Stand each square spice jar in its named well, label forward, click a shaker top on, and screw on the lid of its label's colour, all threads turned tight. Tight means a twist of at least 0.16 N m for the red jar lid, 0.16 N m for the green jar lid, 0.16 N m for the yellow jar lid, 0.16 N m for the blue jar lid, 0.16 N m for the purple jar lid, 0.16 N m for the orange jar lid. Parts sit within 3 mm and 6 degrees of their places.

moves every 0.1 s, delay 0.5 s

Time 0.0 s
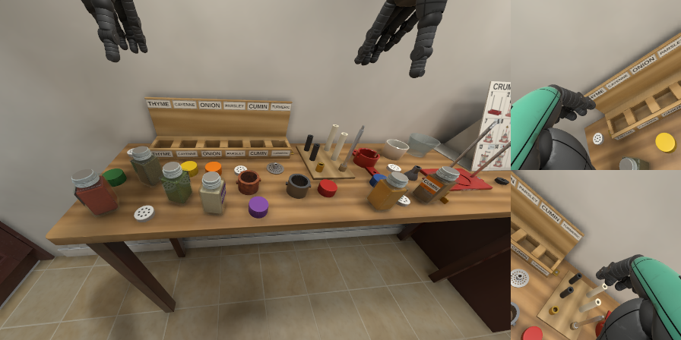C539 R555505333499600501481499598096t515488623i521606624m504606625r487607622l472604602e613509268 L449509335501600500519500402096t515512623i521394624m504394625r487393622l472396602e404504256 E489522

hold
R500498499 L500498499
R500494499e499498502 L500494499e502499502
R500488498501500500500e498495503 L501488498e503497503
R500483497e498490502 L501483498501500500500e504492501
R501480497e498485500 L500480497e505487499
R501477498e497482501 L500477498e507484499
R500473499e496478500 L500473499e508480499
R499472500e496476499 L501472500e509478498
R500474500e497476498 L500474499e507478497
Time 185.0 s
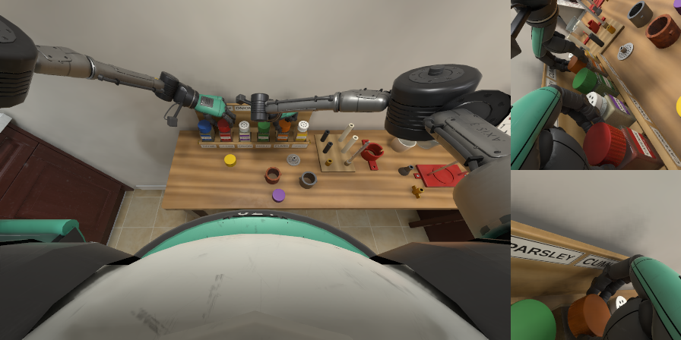C564 R529627365525597502566481573040t514517624i524572625m506574625r490543556l478542551e568550306 L471628362521597514403519516039t514482624i524427625m507428626r490457556l478458551e418531304 E500563

Rt500499500i500501500m500501500 Lt500501500i500499500m500499500
Rt500499500i500501500
Rt500499500i500502500m500502500 Lt501501500i500498500m500498500
Rt500499500i500502500m500502500 L501500500t501501500i500498500m500498500
Rt500496500i500506500m500505500r500500501l500499501 Lt501504500i500495500m500494500r500501501l500500501
Rt501496500i500507500m500505500r500499502l500498504 Lt501505500i500494500m500493499r500502503l500501504
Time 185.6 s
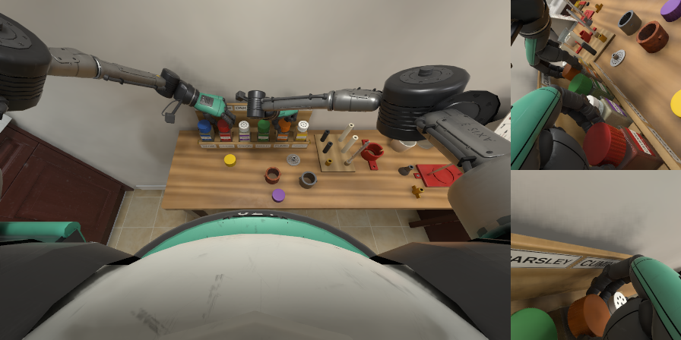C564 R529626365526597502567481571042t513516624i524572625m506574626r490543556l478542551e567550306 L471628361522597513403519518041t513483624i524427625m507428626r490457556l478458551e418531304 E500563

R500500500t502497500r500498506l500499503 Lt501504500i500496500r500503505l501503504
Rt502500500r500499504l501498505 Lt501500500r500501506l500501504
R499500499500499500500t501502500l500500503 L500500500500499500500l500500502
R498499498501489498500r500500502l500500503 L498499499501488499500t500498500r500500504l501500502e480499491
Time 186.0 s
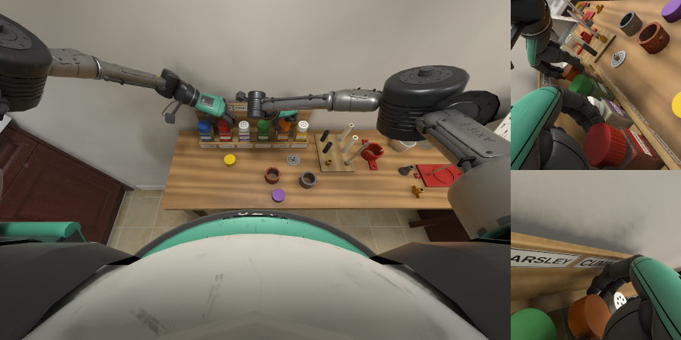C564 R529627365526597502567480571047t513514624i524574625m506576626r490543556l478542551e567550306 L471629361522597513404520518046t514486624i524424625m507425626r490457556l478458551e418531304 E500563

R497498497502476497500l500500502 L497498497502474498500r500500502l501500502e460499480
R498497495504462497500r500500502e535481498 L497496496502461498500r500500502e452500471
R500497494505453498500r500500502l500500501e546476493 L500496496502453498500r500500502l500500502
R503499494503448500500l500500501e553474487 L504497497502448498500
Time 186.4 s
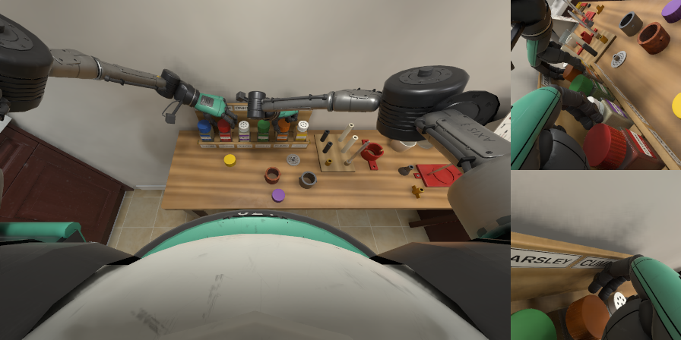C564 R529627365526597502567480571055t515510624i524581625m506581626r490541561l478540554e566550306 L471629361522597513404520518055t515490624i524420625m507419625r490460561l478461555e418531304 E500563

R504500496500446501500r500500502e552476482 L505499497501446499500
R504501498498444501500e551483476 L503501497501444498500m500501500l500500501
R503500500497443501500r500499501l501499501 L502499499503443497500e508544494
R503499500497443500500r500499501 L502499500505442498500
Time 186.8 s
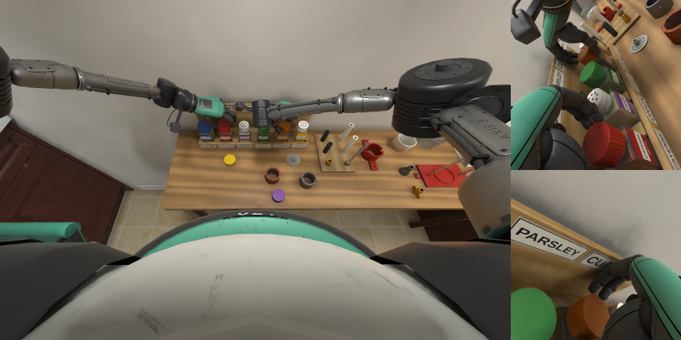C564 R528626365527595516535475590054t515512624i524581625m506581626r490541563l478540558e579544305 L470628361517596523404521480054t515488624i524420625m507419625r490459565l479460557e402532294 E500563

R503498502498442500500 L505499501505442499500e544534521
R504499502499443500500 L505501502501444500500e555530524
R505500503499446500500 L505501504498447500500e560525522
R503500503499451500500 L503502504496451499500e557517518
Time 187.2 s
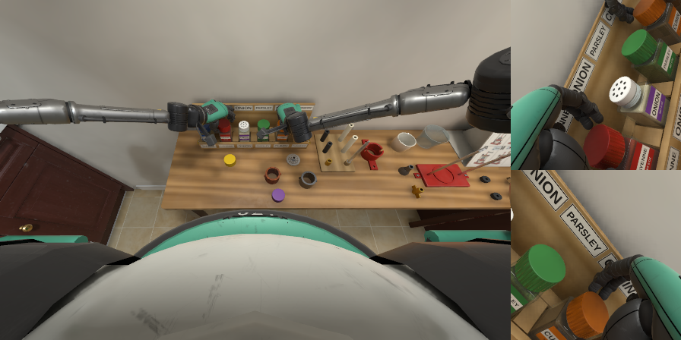C564 R528626364509595530463475589054t515512624i524581625m506581626r490541565l478540559e598536297 L471628360498596529445523420053t515488624i524420625m507419625r490459566l478461559e397546288 E500563

R500502502499458501500 L501503503496457498500e552511514
R499501502500472501500 L500502502498472499500
L501500500499488500500
hold
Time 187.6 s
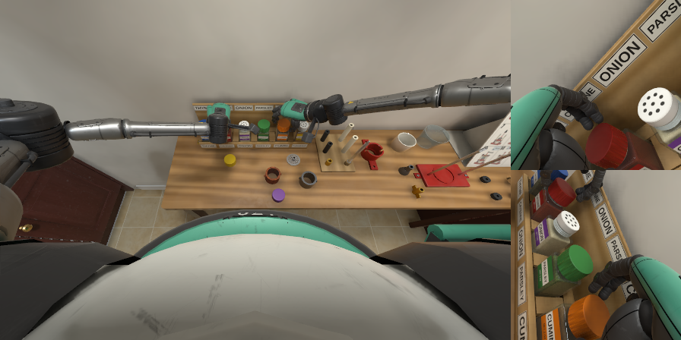C564 R528626364490596528413478545054t515512624i524581625m506581626r490540566l479539560e601533295 L471627361479595524509527404053t515488624i524420625m507419625r490459566l478460559e410556294 E500563

hold
L500500500
hold
hold
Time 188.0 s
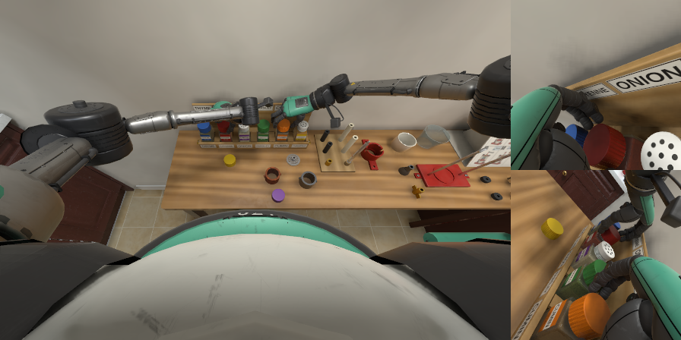C564 R528627365476596517403478488054t515512624i524581625m506581626r490540566l479539560e592540299 L471628362472596505562522425053t515488624i524420625m507419625r490459566l478460559e430561299 E500563

R500500501 L500500501
hold
L500500500
hold
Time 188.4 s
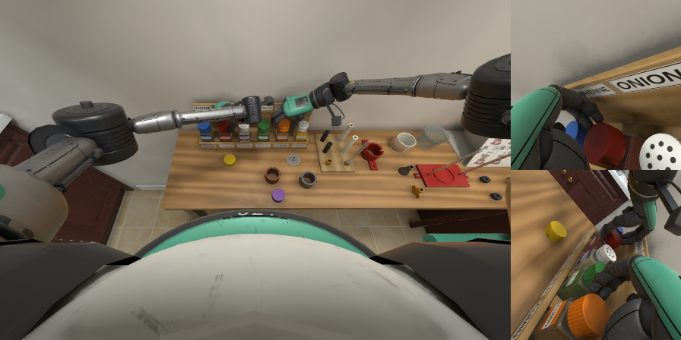C564 R528627365476596517403478488054t515512624i524581625m506581626r490540566l479539560e592540300 L471628362472596504563522425053t515488624i524420625m507419625r490459566l478460559e430561300 E500563

hold
Rt500505500i500495500m500495500 Lt500495500i500505500m500504500
Rt500510500i500490500m500490500 Lt500489500i500510500m500510500
Rt500512500i500488500m500488500 Lt500488500i500512500m500512500
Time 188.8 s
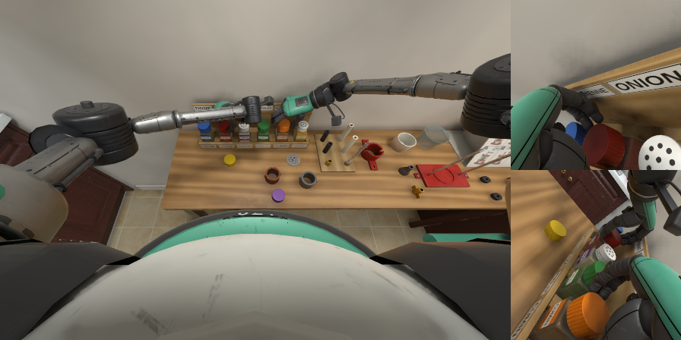C564 R529627365476596517403478488054t515512624i524581625m506581626r490540566l479539560e592540300 L471628362472596504562522425053t515488624i524420625m507419625r490459566l478460559e431561299 E500563

Rt500499500m500495500 Lt500501500m500505500
Rt501509499i499498499m500497498r500500499l500500499 Lt501491499i499502499m499503498r500500499l501500499
Rt502522496i498494498m500493497r500500497l500500498 Lt502479496i498506498m499507497r500500497l501500498
Rt503532492i498490497m500490496l501500497 Lt503468492i498510497m499511496l501500497
Rm499488496r500500497 Lt502471492r500500497
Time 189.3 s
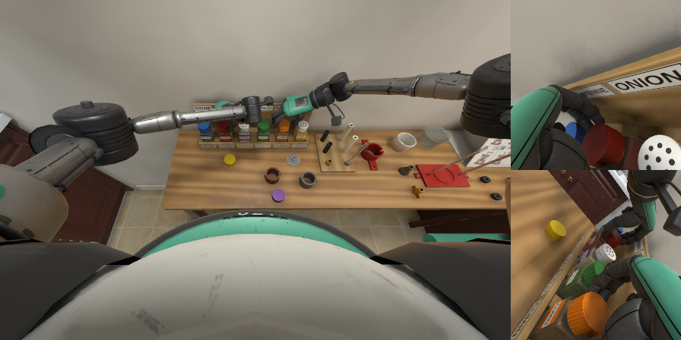C564 R529627365476596517403478488043t515516625i524574626m506574626r490540566l479539560e592540300 L471629362472596504562522425043t515483625i524426626m507425626r490459566l478460559e431561299 E500563

R499499499500505500500t503530492i499485497m499485495r500500497l501501497 L500499500500506500500t502471492i499515496m500515495r500500497l501500498
R499499498500519500500 L500499499500519500500r500500497l500500498
R499500498500534500500r500500497l500500498 L499500498500534500500i498515497r500500497l500500498
R498500497500546500500r500500497l500500498 L498500497501546501500e449481489
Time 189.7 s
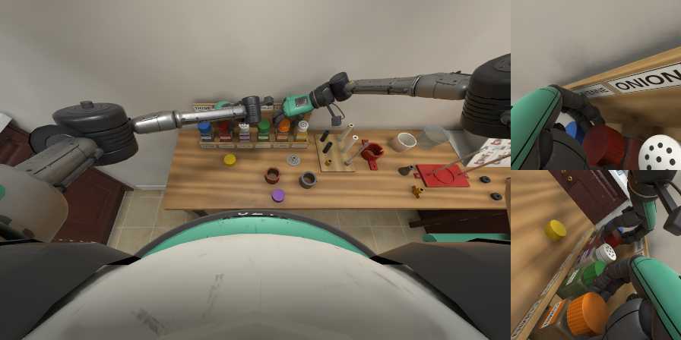C564 R529627365476596517403478488042t515517624i524574625m506574625r490540564l479539558e592540300 L471629362472596504563522425042t515482624i524427625m506425625r490459564l479460558e431561299 E500563

R497500498500552500500 L497500497501552501500i498514497r500499497l500499498
R496500499500555500500 L497500498500555500500
R496500500500555500500r499501498l500501498e493504505 L496500499499556500500e453473478
R497500500500555499500e488522505 L496500499500556500500r500499498l500499498e463470482
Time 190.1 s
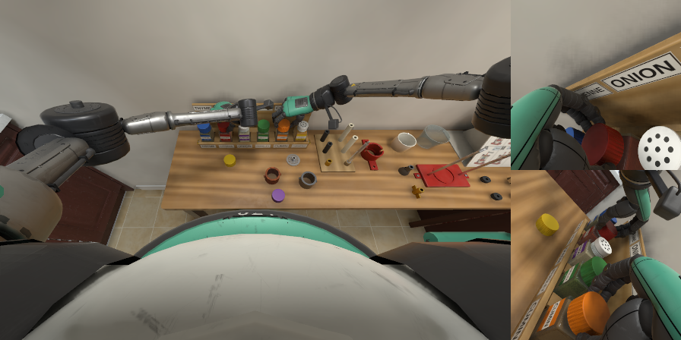C564 R529627365481596522403479512041t515518624i524574625m506574625r491540561l479540555e597537297 L472629362474596510543521412041t515482624i524427625m506425625r490460561l479460555e422560298 E500563

R499501501500555498500 L497501499500556500500e478467492
R498501502500555498500 L498501500500556500500
R497500503500555499500r500502499l500501499 L498501502500556499500t502471492r500499499
R498500504500556499500e446526517 L498499504500555499500e529470527
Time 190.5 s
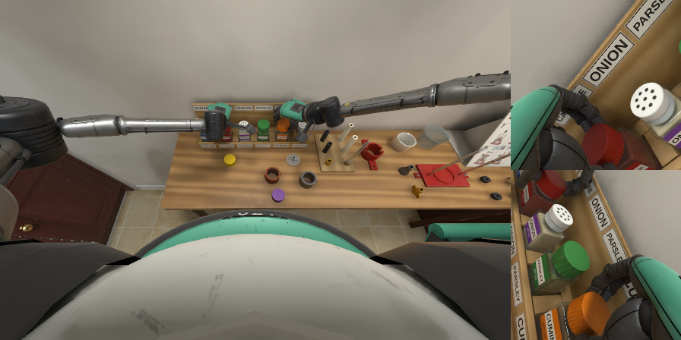C563 R528627365497596528430478568041t514518624i524574625m506574625r491540558l479540553e599532296 L471629362485596524481521404041t515482624i524427625m506425625r490459558l478459553e406553293 E500563

R498500504500553499500e443523514 L498499504500553500500e530495523
R499500504500546499500e448519509 L499500502499547501500e528516516
R500500503500535499500 L500500501499535501500e523522511
R500500502500519499500 L501500500499519500500
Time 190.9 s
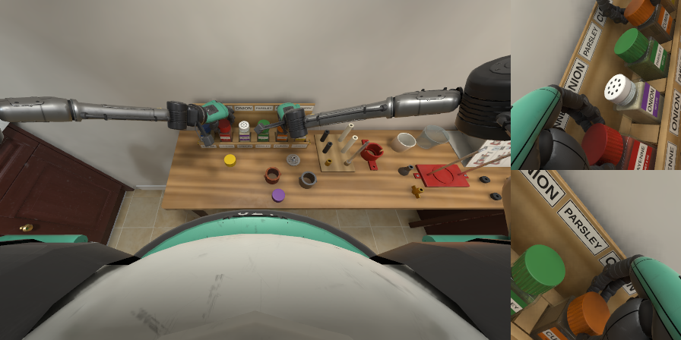C563 R529627365518596522497479598040t515518624i524574625m506574625r490541557l479541552e591541300 L471629361506596528420521444040t514482624i524427625m506425625r490458557l478459551e397539290 E500563

L501500500
hold
hold
hold
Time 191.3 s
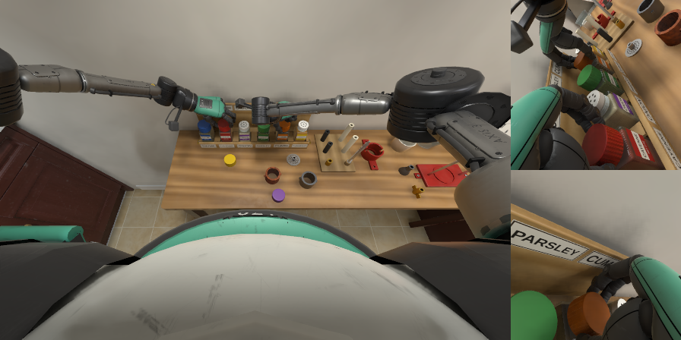C564 R529627365527596503563479575040t514518624i524573625m506574625r490542556l478542551e568551305 L471629361523596516403521513041t514482624i524428625m506426625r490457556l478459551e410536300 E500563

hold
Rt503519496i499491498m500491497 Lt501482497i499508499m500509498
Rt500503500i500498500m500498500 Lt500497500i500501500m500502500
Rt500499500i500501500m500501500 Lt500501500i500499500m500499500
